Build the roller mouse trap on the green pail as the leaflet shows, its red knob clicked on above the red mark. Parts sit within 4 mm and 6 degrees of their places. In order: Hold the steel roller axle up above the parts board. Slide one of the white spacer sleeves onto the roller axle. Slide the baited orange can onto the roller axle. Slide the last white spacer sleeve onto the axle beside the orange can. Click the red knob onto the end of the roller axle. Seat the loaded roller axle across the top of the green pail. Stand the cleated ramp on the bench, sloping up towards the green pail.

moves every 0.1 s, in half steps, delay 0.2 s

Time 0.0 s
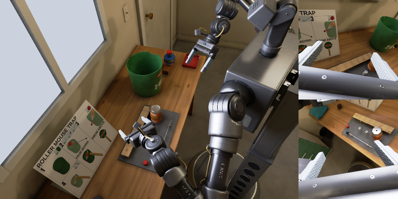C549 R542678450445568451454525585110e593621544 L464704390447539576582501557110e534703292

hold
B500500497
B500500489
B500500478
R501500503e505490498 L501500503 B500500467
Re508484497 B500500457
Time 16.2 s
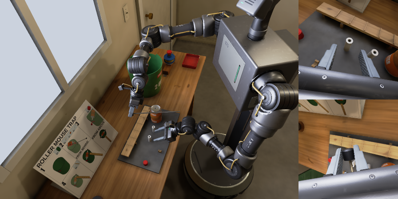C549 R455737430465589471502532595025e491670509 L488771413418557508510500599050e583745354

R458490558488536503500
R459492556488536503500
R459490554487536505500
R459488556489536506500
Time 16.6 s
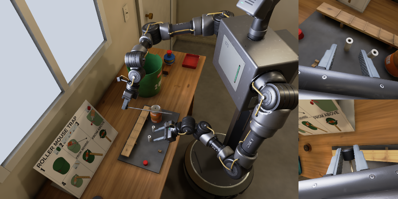C549 R446735441457586473525540588025e492671519 L488771413418557508510500599050e583745354

R460488557489536506500
R460488557491534507500
R459486556491534507500
R459484554490536509500e504494521
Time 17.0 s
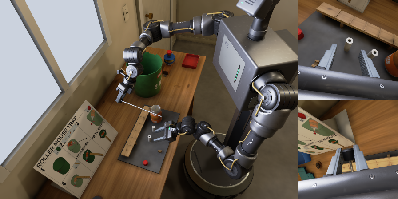C549 R437733454446582479546549574025e493673528 L488771413418557508510500599050e583745354

R462482553490536509500
R465482552492536509500
R465480550492534509500
R469480548493534510500
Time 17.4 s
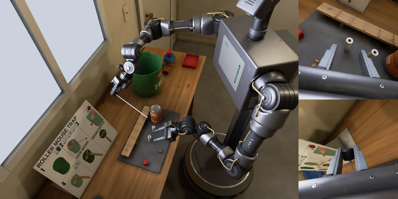C549 R430731464439578487558556559025e494672531 L488771413419557508510500599050e583746354

R475482539494528508500
R482488527497520507500
R489492515498512504500
hold
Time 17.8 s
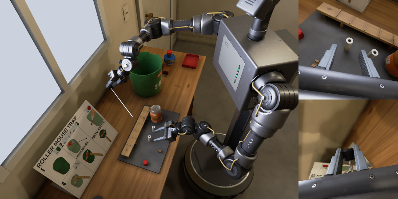C549 R423727473432573498566563542025e494672533 L488771413418557508510500599050e583746354

hold
hold
hold
L500500500
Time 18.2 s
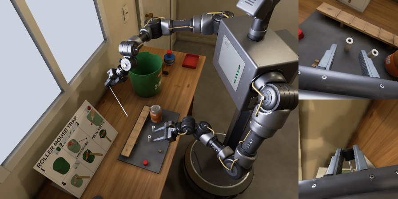C549 R422726475431572501567564538025e494671532 L488771413418557508510500599050e583746354

L496504500e491496496
L491508501e482492492
R500500500 L481514503e471486487
L474520504e462484486
L469522502e460484487
L469522502e469488496
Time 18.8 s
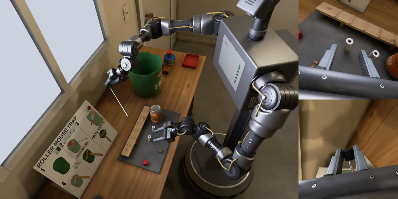C549 R422726475431572501567564538025e494671532 L485773413418557508510500600050e578743352

L471522503
L472522503
L479516504
L486510503
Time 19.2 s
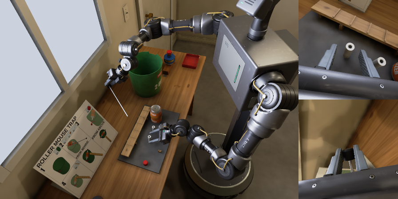C549 R422726475431572501567564538025e494671532 L480778413418557508510500600050e574742352

L493504501
hold
hold
L501500498500500500462
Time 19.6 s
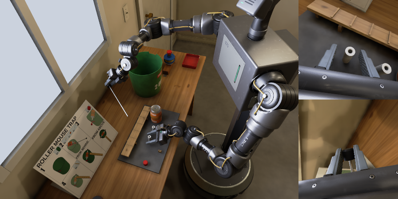C549 R422726475431572501567564538025e494671532 L476780414418557508510500599050e572742354

hold
L500500500
hold
hold
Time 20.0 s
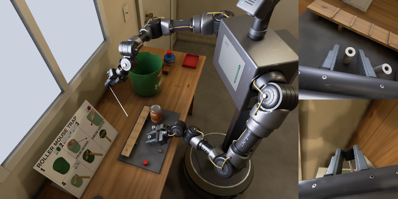C549 R422726475431572501567564538025e494671532 L476780414418557508510500599033e572742354

hold
hold
L500500500500500500494
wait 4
L500492500
L500480500
L500464500504500502500
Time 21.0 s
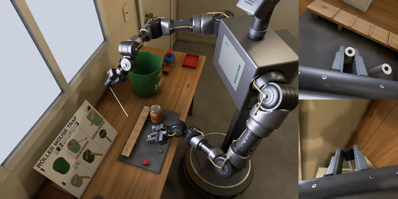C549 R422726475431572501567564538025e494671532 L476780414419557508510500599017e572742354

L501450498508498501500
L499442497517496505500
L495440496525494508500
L493442495530494511500
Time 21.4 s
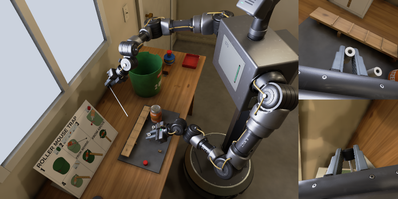C549 R422726475431572501567564538025e494671532 L476771414418556511509494599017e572741351

L493444491533492510500
L492444488535492510500
L491444485537492511500
L488446482535492510500
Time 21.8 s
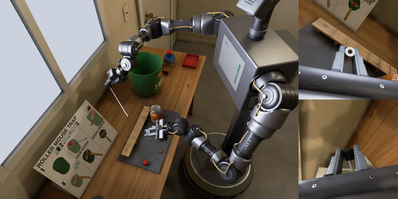C549 R422726475431572501567564538025e494671532 L475761412414548517505475597017e574740348

L487450479535492510500
L486452481534494512500
L485454478534492512500
L483454478535492510500
